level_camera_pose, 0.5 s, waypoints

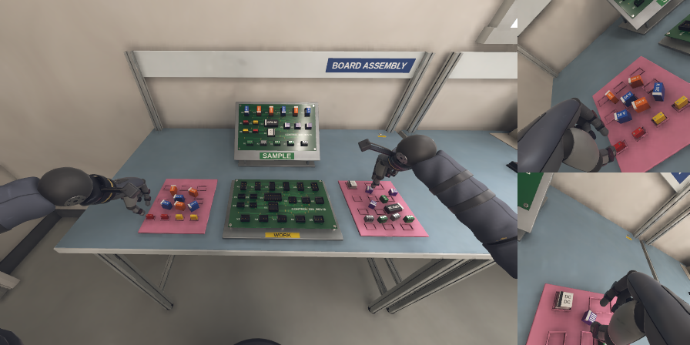R 392 456 461, -1 100 -1, 43 1 90, 15, tips 15 26 124, 15 68 126, 6 43 74, -10 40 66, -21 39 60. L -339 456 350, 0 100 0, -5 0 -100, 8, tips 15 -30 125, 16 -63 126, 6 -44 75, -10 -40 66, -21 -39 59. Base. Camera 517, 0 67 74, 100 0 0
R598614365499600499543501590015t500500500i500500500m500500500r500500500l500500500 L415614337500600500495500400008t500500500i500500500m500500500r500500500l500500500 B500500500

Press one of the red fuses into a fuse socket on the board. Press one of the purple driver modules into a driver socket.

R599616365500600500543501590015t500500499i501501500l501500500 L415616337500600500497500400008r499500500
